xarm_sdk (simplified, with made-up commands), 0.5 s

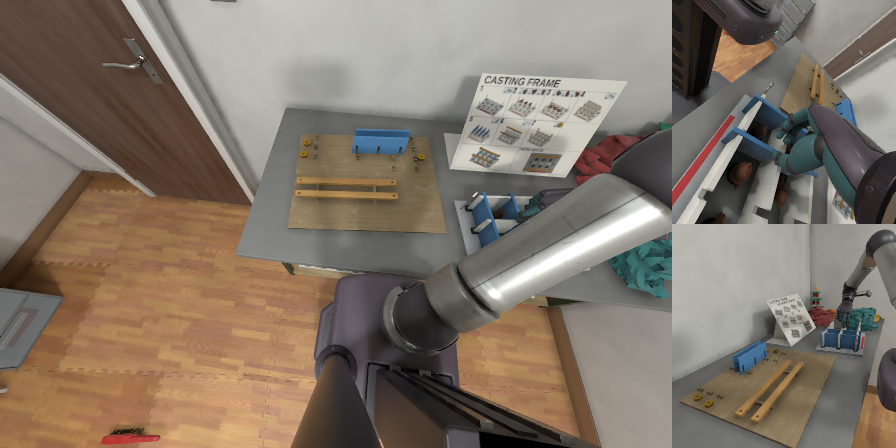R 353 -331 117, 4 5 -100, -8 100 5, 18, tips 15 30 124, 24 63 125, 6 63 126, -10 40 65, -22 40 59. Base. Camera 3 160 672, 44 6 -90, 14 -99 0
arm.set_servo_cartesian([352.8, -331.0, 117.0, 177.4, 2.7, -175.4])
arm.set_gripper_position(162)
arm.move_thumb(15.0, 30.0, 124.2)
arm.move_index(23.7, 63.5, 125.2)
arm.move_middle(6.0, 63.1, 125.6)
arm.move_ring(-9.6, 40.4, 65.4)
arm.move_little(-21.9, 39.7, 59.2)
base.move(0.0, 0.0, 0.0)

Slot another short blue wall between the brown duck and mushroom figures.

arm.set_servo_cartesian([434.6, -237.1, 140.8, 178.0, 2.1, -196.4])
arm.set_gripper_position(107)
arm.move_thumb(15.0, 33.5, 123.7)
arm.move_index(23.7, 61.5, 125.2)
arm.move_middle(6.0, 61.1, 125.1)
arm.move_ring(-9.6, 40.4, 65.8)
arm.move_little(-21.2, 38.9, 58.9)
base.move(0.0, -0.1, 0.0)
